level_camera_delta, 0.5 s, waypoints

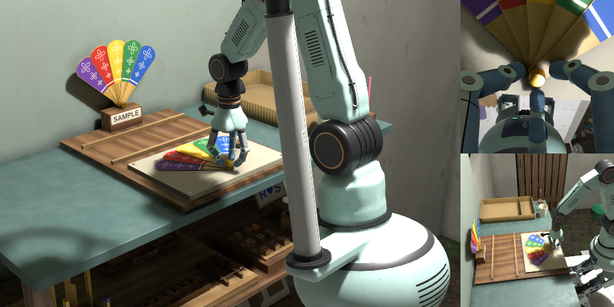R -7 709 1581, 1 100 1, 94 -1 34, 30, tips 0 -23 147, 20 11 147, -20 11 147. Base. Camera 773, 0 40 92, 100 1 0

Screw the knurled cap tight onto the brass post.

R496438504505500505543t500478500i518511500m481511500 B500500500
